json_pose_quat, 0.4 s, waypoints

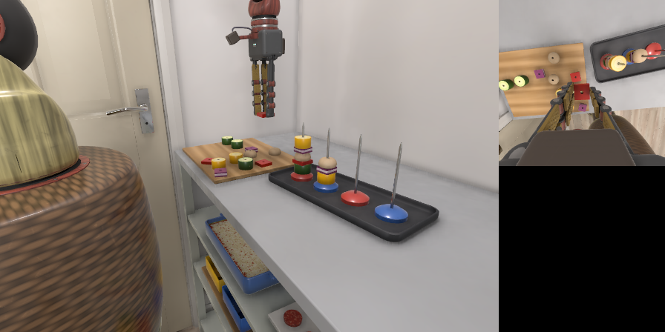R 549 -40 176, 1 1 -100, -43 -90 -1, 33. Camera -20 -510 279, 69 65 -33, 68 -74 -3
{"arm": {"position": [0.549, -0.040, 0.176], "rotation": [0.005, -0.976, 0.218, -0.005], "gripper": 0.033}}

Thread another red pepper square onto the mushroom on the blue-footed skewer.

{"arm": {"position": [0.543, -0.142, 0.189], "rotation": [0.001, -0.987, 0.159, -0.005], "gripper": 0.031}}
